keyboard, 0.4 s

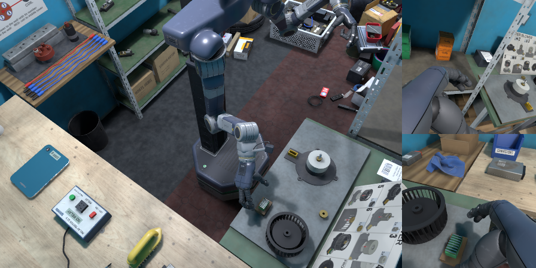R 98 1067 454, 44 84 -32, -60 1 -80, 94, tips 15 -8 124, 24 101 126, 7 101 125, -10 40 66, -21 39 59. L 479 903 1053, -50 57 -65, -79 -1 61, 80, tips 15 1 125, 24 -94 125, 6 -94 125, -10 -40 66, -21 -39 59. Base. Camera 2060, -8 82 57, 99 10 0

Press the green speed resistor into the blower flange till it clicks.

R> d4 f12 s4 k1 x32 thumb 0 16 0 index 0 -18 0 middle 0 -20 0
